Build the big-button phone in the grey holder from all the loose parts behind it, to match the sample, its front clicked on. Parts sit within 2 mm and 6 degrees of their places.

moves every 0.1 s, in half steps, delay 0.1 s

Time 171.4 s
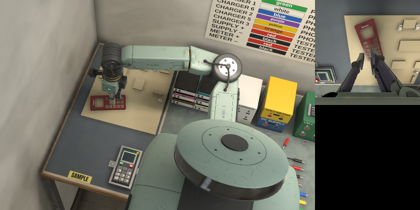C559 R480863472500600500535500594017e571803462

R492500563500590500500
R489500564500592500500
R489500564502590501500
R488500566503590499500
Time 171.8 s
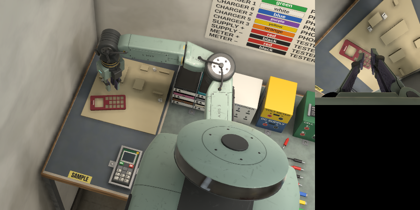C559 R477863488500600499589501545017e564803462

R489500569501586498500
R485506585500570500500
R483512597502552501500
R484520586502530501500
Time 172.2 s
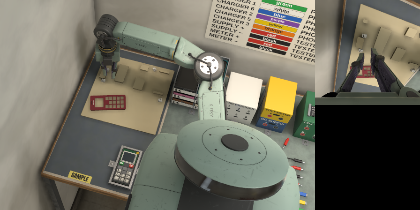C559 R475864502500600499600500498017e557804463

R489524560
R494522533
R497514514
hold
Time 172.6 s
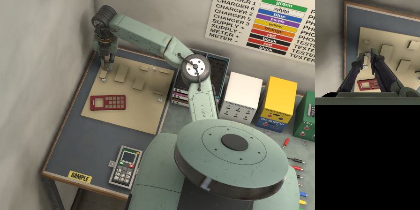C559 R472868513500600499599500489017e548809464

R500502500
hold
hold
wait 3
R501514498500502500500
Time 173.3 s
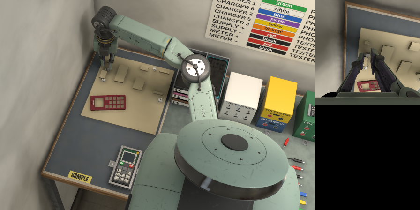C559 R472869513500600500599500490017e548809464

R501528498
R500532500500502500500
R500522500
R501512498
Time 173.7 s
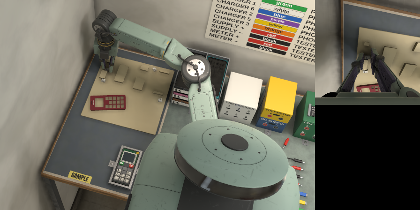C559 R472874513500600500599500488017e549811464

R500504500
hold
R500500500500500500493
hold
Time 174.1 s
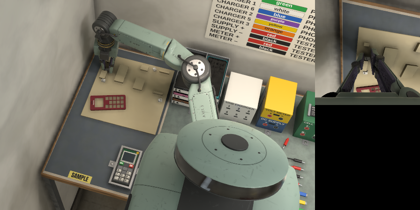C559 R472875513500600500599500488017e549812464

R500500500
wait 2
R500500500500500500497
R500500500500500500497
R500500500500500500497
R500500500500500500497
R500498500500500500497
R500488500500500500497
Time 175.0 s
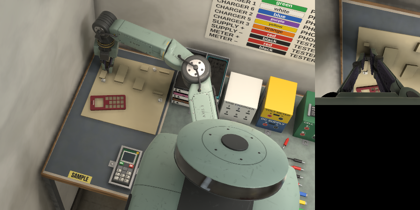C559 R472875513500600500599500488013e549812464

R500474496500500500497
R503458472500500500497
R508448446500502500497
R513458419500504500497
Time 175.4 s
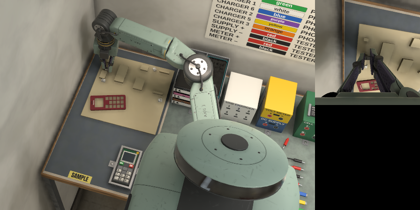C559 R473868509500600500599500488013e550809464

R513476401500504500497
R515490388498504499506e557488494
R516494387498506499500e551500497
R516500387496506498500e546510499
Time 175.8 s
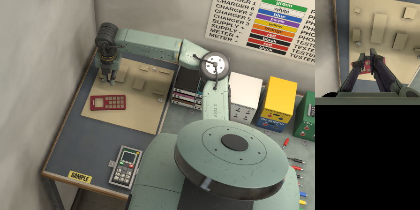C559 R476863489500600501599501485013e562802462

R516500387496506498500e536514501
R516502387498506499500e530508498
R515500388497506501500
R516500387497506501500e517502498
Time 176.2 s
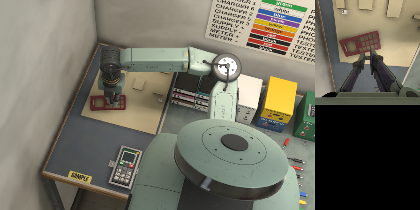C559 R480863465500600501598500481013e570803462

R515500388498506499500e509516505
R515502388498506499500e503510504
R515500388498506499500e494494499
R515500384498506499500e488482496
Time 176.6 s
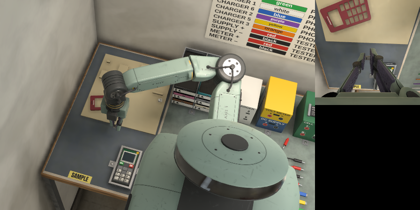C559 R484863442500600501597501476013e573804461

R514504388496506498500e479498505
R515510388e467518512
R514516399497502501500e463514510
R510526424e468506506
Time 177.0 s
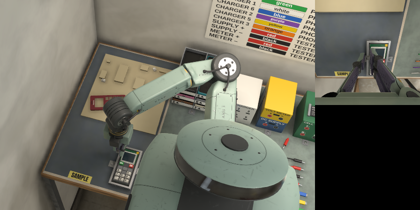C559 R488865419500600501596500473013e568803462

R505530455
R502524483
R500514496
hold
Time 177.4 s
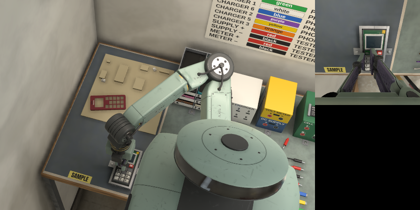C559 R489870410500600500596500473013e563804462

hold
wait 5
R500500500498500499500
R500500500496500498500
hold
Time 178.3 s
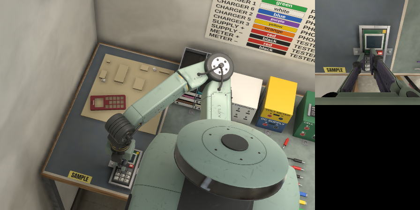C559 R489870410500600499596500473013e563804463

hold
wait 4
R500502500
hold
R500500500500500500510
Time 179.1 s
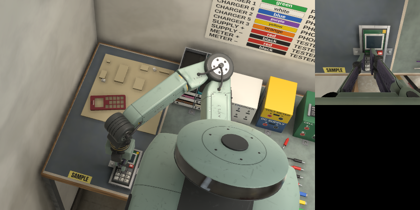C559 R489870410501600498596499473013e563805463

R500500500500500500504
hold
hold
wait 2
R502488501
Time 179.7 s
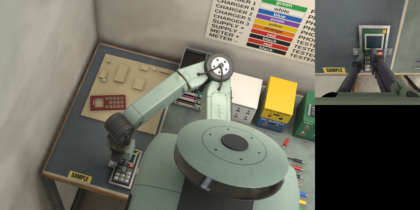C559 R489870410501600498596499473017e563805463

R505476507500500500509
R516470533500496500500
R532472564500492500500e568518495
R547480588500486500500e591534494
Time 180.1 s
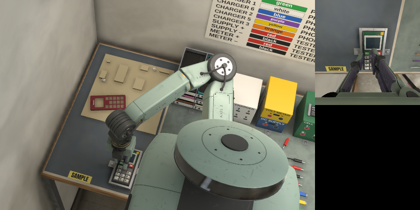C559 R490866413500600499597499474024e567804462

R552490595500480500500e596540489
R554496600502476501500e591538482
R555500601503474499500e580540481
R554502600503474499500
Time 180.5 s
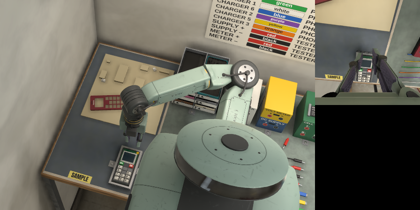C559 R500863433500600498599500487026e587812460

R554502600503474499500e565510471
R554502600503476499500e558492467
R555502603503476499500e549500471
R553506602503478499500e540518480
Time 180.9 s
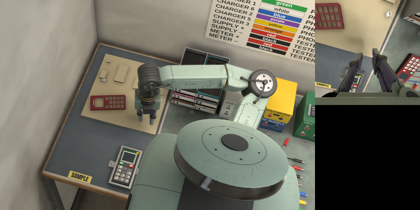C559 R511863454500600499600500505026e601816455

R551512597503482499500
R539518572
R526524550
R511522526
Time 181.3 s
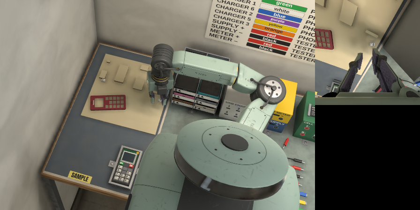C559 R521866473500600499598500517026e608820451

R503514511
hold
hold
hold
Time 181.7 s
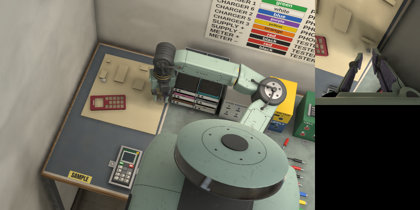C559 R523869477500600500598500517026e608821451

hold
hold
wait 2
R500514500
R500526500500498500500
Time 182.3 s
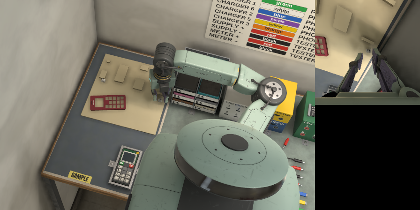C559 R523869477500600500598500517026e608821451

R500530500
R498524499
R496514500
R494504499
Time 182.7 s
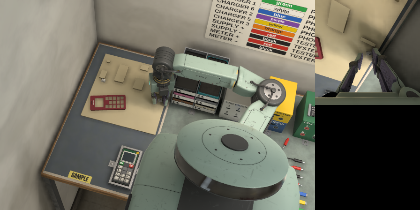C559 R523875477500600500598500518026e609824451

R494500499
hold
hold
R500500500500500500484
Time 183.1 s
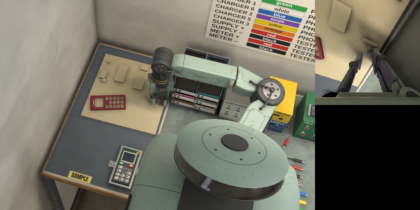C559 R522875477500600500598500518026e608824452

hold
hold
hold
hold
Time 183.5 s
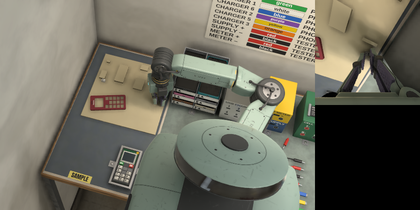C559 R522875476500600500598500518013e608824452

hold
R500500500500500500497
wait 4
R500488500
R497474496500498500500
R488458476500484500500
R479452453500466500500
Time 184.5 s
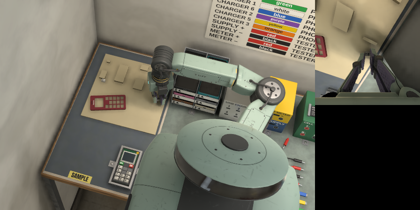C559 R521871476500600500598500520013e608822452

R473460439500440500500e488462501
R471478435498420499500e487470504
R471490435498410499500
R473496436497410501500
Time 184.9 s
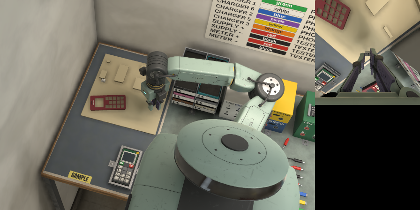C559 R516864463500600501578499562013e605816452

R473498436497410501500e478494511
R472500433498408499500e474482511
R469500434500408500500
R471500435499410502500
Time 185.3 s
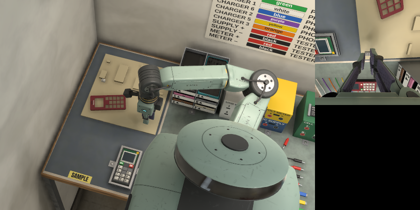C559 R509863447500600501515499599013e598815456

R473500436497410501500
R473500436498410499500
R469500434500408500500e452486518
R471502435500410500500e451480515
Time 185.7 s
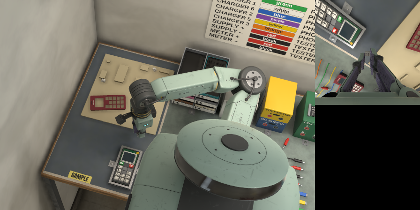C559 R504863435500600500458500591013e591818460

R471502435500410500500e442498520
R469502434497412501500e432516523
R466506426498422499497e420512524
R465512421500438500500e411506519
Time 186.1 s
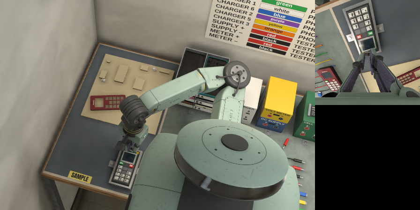C559 R498864421500600500412500548013e579816463

R472524433500464500500e424506512
R482530457
R492526480
R497514494499500502500
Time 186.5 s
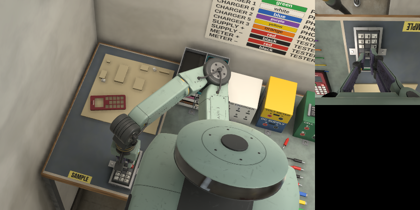C559 R493869409501600500404501527013e563817466

R500506500
hold
R500500500
hold
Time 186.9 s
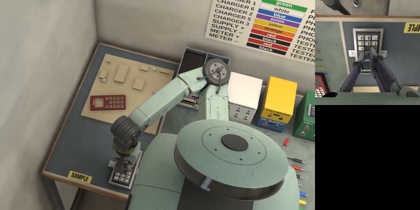C559 R493870409500600500404500527013e563818466

hold
hold
hold
R499500502
R499500502501500503500
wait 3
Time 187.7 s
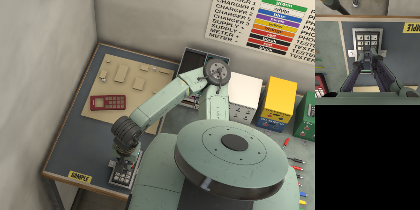C559 R493870409499600500404499527013e563818466

hold
hold
R502500501
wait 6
R500500500500500500510
R500500500500500500504
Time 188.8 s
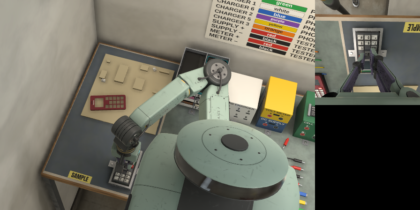C559 R493870409499600500404499527013e564818466

hold
hold
hold
hold
R499490502
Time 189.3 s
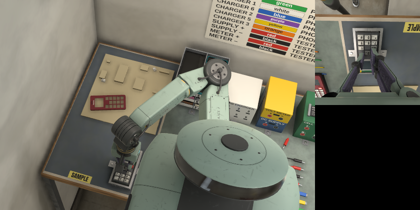C559 R493870409499600500404499527017e564818466

R498478508
R490470536500510500500
R485472564500522500500
R481482576500548500500
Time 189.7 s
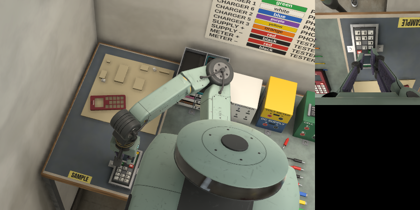C559 R492865414499600500405499532017e565817466

R482492574500572500500
R480496573500586500500
R481498571500588500500
R483500568500586500500
